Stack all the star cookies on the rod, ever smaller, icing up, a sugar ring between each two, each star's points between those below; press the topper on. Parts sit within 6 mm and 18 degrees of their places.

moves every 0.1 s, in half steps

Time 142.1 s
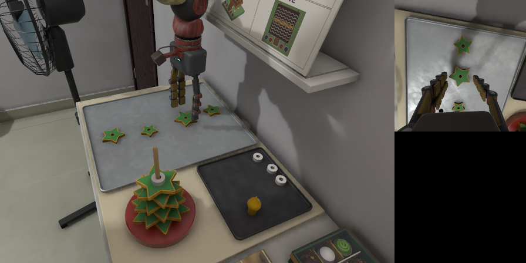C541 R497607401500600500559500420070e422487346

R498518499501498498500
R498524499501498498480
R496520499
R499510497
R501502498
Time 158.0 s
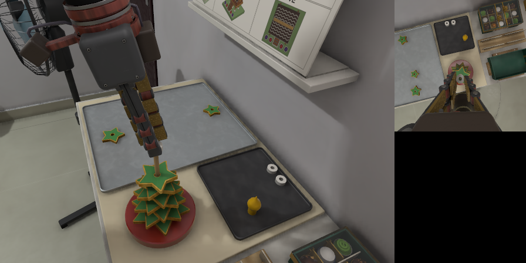C541 R486565323520598505523500403020e383445300

R496542499
R496550499
R499550497501500498512
R499538497
R498522499
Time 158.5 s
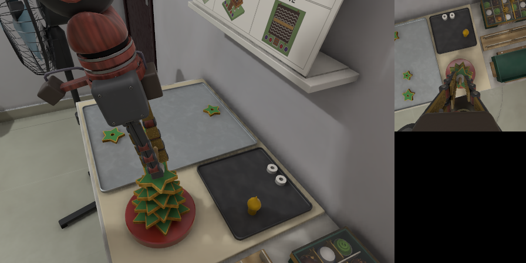C541 R486578323520598505523500403020e389448301

R496508499
Re521494506
hold
hold
hold
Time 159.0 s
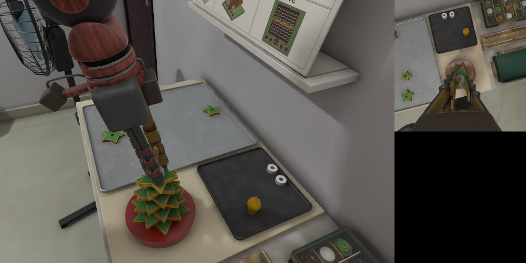C541 R486580323521598505523500403020e390448301

hold
hold
hold
R494484498
R486472497
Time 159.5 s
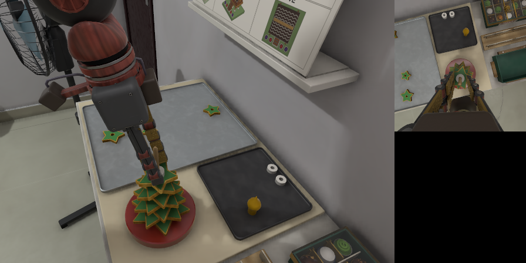C541 R485580323521598505523500403032e390448301

R460468492
R434478493499498502532
R431496515499488504500
R442518543496476505500
R455534568495468507500
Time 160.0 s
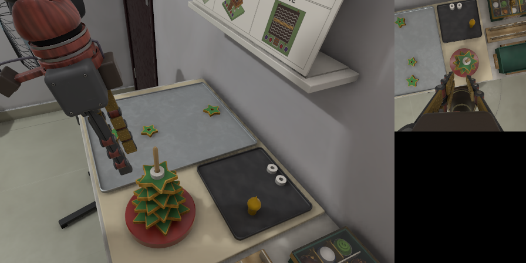C541 R471577326519598505531499405033e380444300

R464542583494464509500
R466544585494462509500
R462544584497462507500
R460542583497462507500
R463540582497462507500
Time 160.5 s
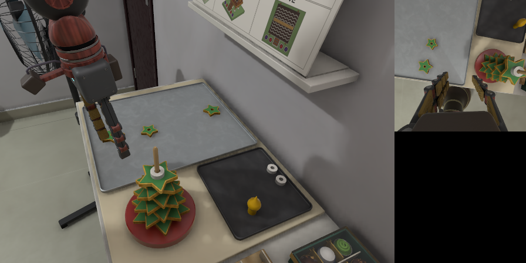C541 R463588347511599504559497419064e386449311

R466542583497462507500
R466542583497462507500
R464542583497462507500
R466540579498464506500
R472534564498470506500
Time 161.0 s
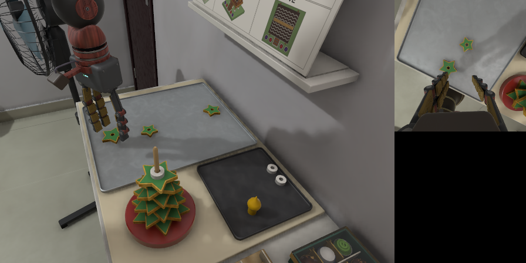C541 R453602372503600501585498447064e393457327

R479524547499476504500
R486512529501486503500
R490506513501492503500
R496500505
R499500502
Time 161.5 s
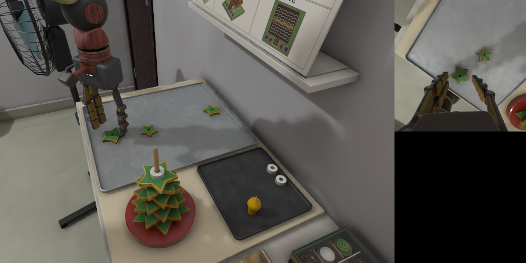C541 R449606381500600500591500459064e395460333

hold
hold
Re507496509
R497496497
hold
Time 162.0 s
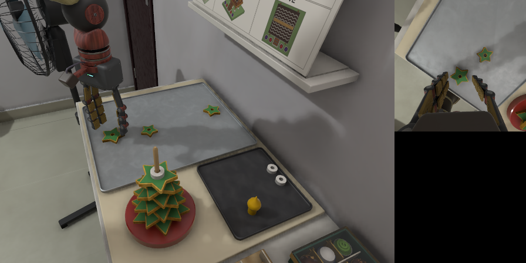C541 R449606381500600500591500459064e395460333

hold
R499502497
R497508497
R494518498
R494522498500498500481
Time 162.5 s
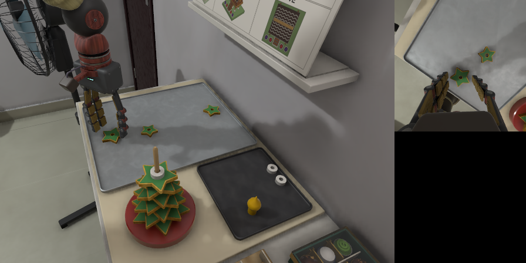C541 R448610381500600500591500459064e396461334

R497520497
R499512497
hold
R499498497
hold
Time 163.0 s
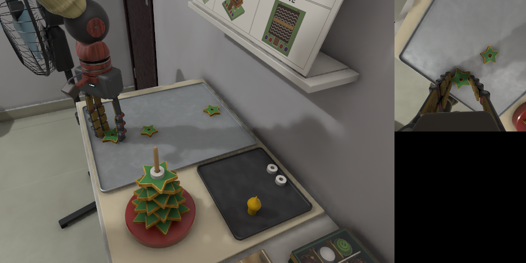C541 R448612381500600500591500459048e397463336

hold
hold
hold
R499482497
R503466493500504500500
R518446477501512498500
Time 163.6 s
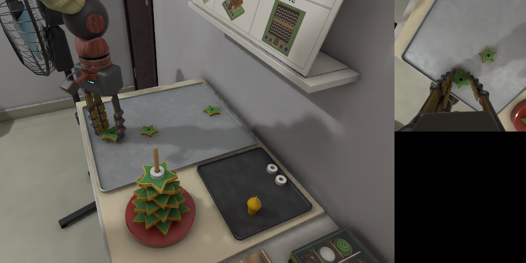C541 R448610381500600500591500459047e396461334

R532436457500520500500
R545430443500526500500
R550432434500530500500
R552432435500532500500
R552432435499532502500
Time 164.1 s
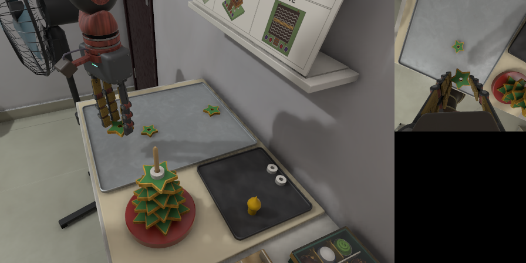C541 R460592366500600501578500438047e394454322

R552432435498530499500
R553432433498530499500
R551432432498532499500
R553432433498532499500
R552432435498532499500
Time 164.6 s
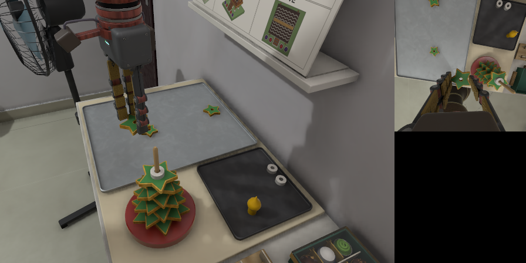C541 R475574349500600501557500418047e393449312

R552434435500532500500
R553442433500530500500
R553452433498528499500
R544472444498524499500
R532492457498518499500
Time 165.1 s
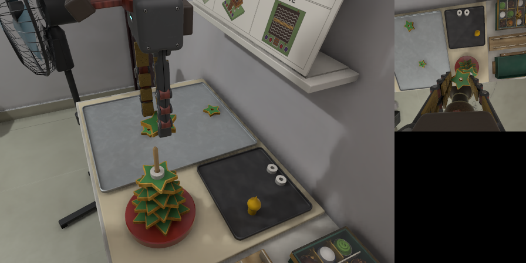C541 R488561333500600501535501406047e396449305

R519502473498510499500
R510500485498506499500
R503500493
R500498496
hold
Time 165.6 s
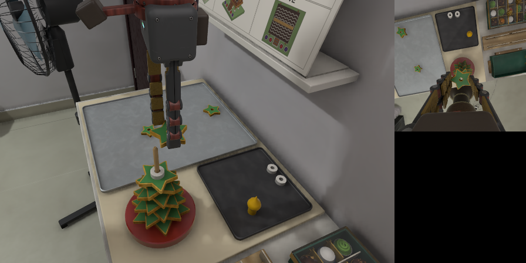C541 R492562328500600500527500404047e398450304

hold
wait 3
R490498494
R481498488501500503500
R475500481
R473502481499500502500
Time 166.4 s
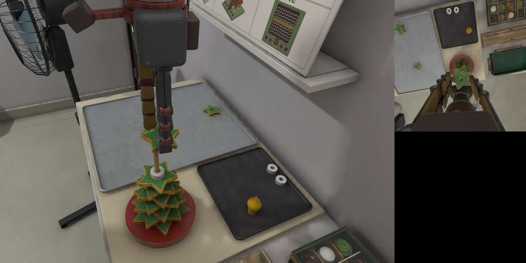C541 R488563325499600500527500404047e397449303

R478506485
R488510493
R496516499
R498520499
R498528499
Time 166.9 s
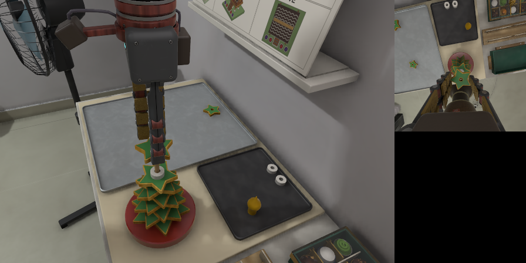C541 R487567324498600500528500404047e396449303

R498536499
R496542499
R498542499500500500514
R498532499
R498518499
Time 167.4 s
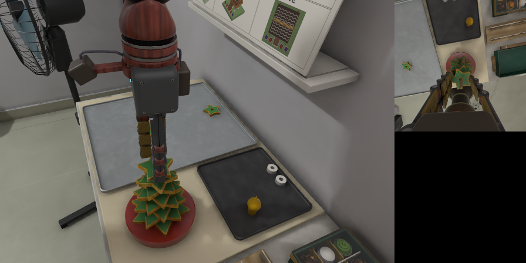C541 R487578324498600499528500404047e401452304

hold
hold
R498498499
hold
hold
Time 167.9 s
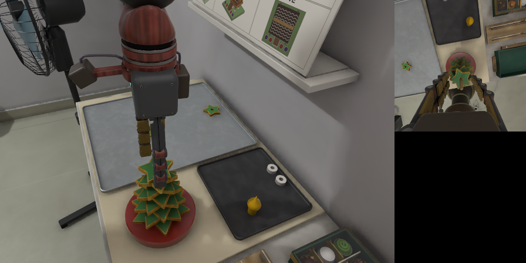C541 R486579324498600499528500404061e401452304

R499496497
hold
hold
hold
R500484500
R509472504
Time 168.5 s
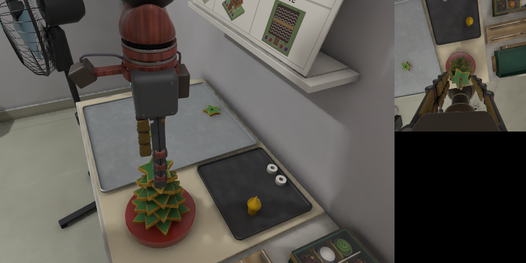C541 R487578324498600499528500404061e401452304

R535470510
R562480517503500499471
R585502525510500491500
R595524527515498484500
R593540527520498478500
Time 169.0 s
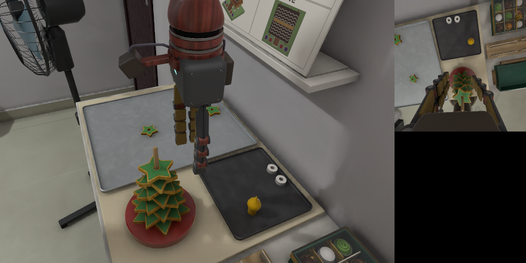C541 R504576329503600505528504404057e411458305

R591548526524498473500
R588550527524498473500
R588550527521498474500
R588552527520498476500
R588552527520498478500
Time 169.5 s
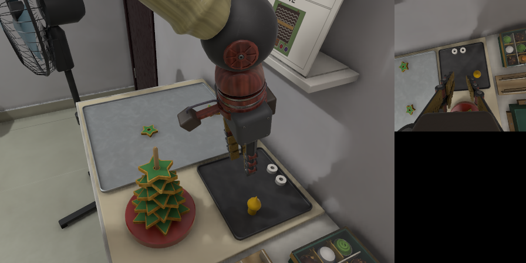C541 R527589336521595523532515406032e424470304

R586552526516500481500
R583550525514500482500
R565538520512500486500
R547526512508500490500
R529512508505500493500
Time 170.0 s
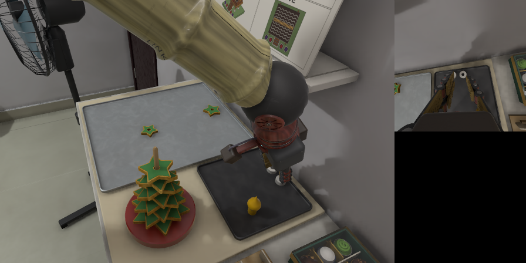C541 R548603343533588535535523409032e437486305

R516506504502500494500
R506500502
R502498501
R499498502501500498500
hold
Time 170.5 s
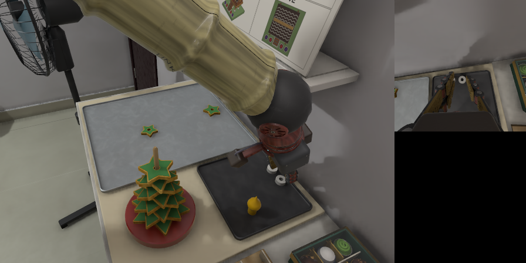C541 R552605344536586536536523410032e438489305

hold
hold
R496496499
R496496500
R495498507
R496502516
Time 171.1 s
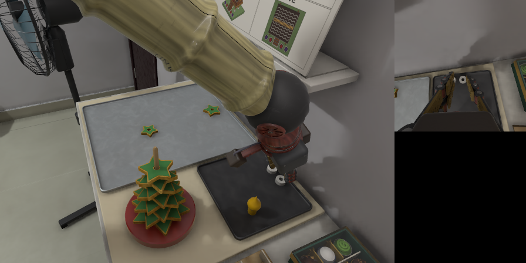C541 R552605345536586536536523410032e438489305

R494508526
R494514532
R492516525
R494512510
R493504497499500502500
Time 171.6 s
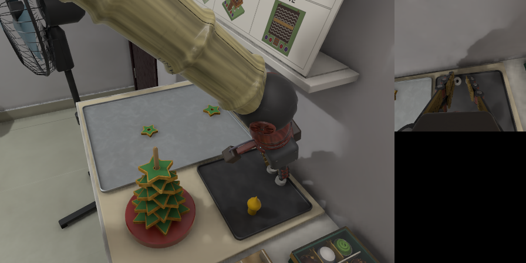C541 R551609350536586536536523410032e439491308

R491498490500500504500
R484498485499500508500
R480498479497500514500
R477498476496500516500
R477498476496500516500
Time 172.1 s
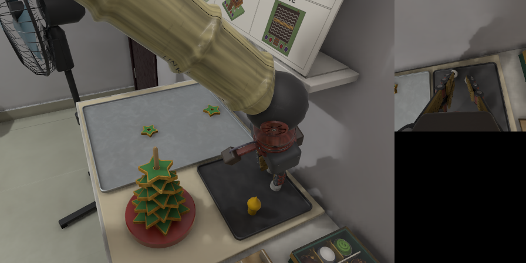C541 R547609346528590534534524409032e439491307

R476498480497500514500
R478496480497500514500
R483496484496500511500
R489496489497500507500
R493486495
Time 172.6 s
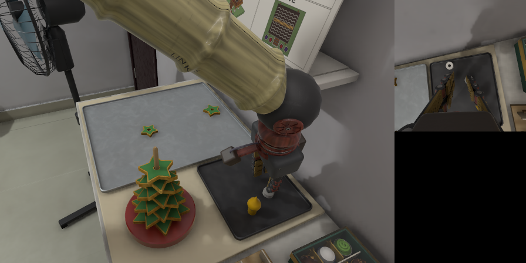C541 R543609341518593531531525408032e440491306

R497476497497500501500
R498476495492502499500
R495486491485506500500
R494494487476508501500
R495496485472508500500
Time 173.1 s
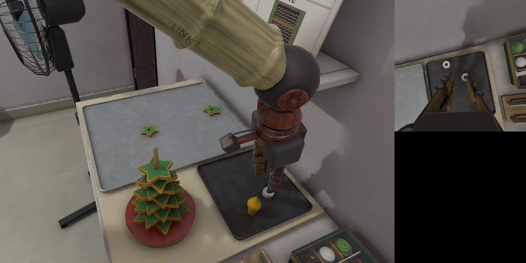C541 R542606339518597518527513405032e439488308

R495496485476508501500
R496494488483506500500
R497494492487504499500
R496496494
R497496497496502500500
